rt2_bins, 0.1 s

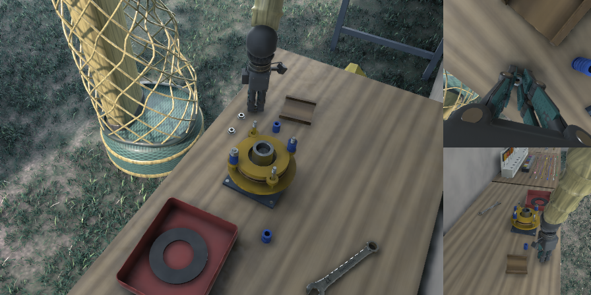R 581 -447 22, 0 1 -100, 17 -99 -1, 13. Camera 627 -1288 815, -12 63 -77, 98 18 0

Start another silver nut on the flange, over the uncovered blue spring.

0 128 128 132 128 128 128 255
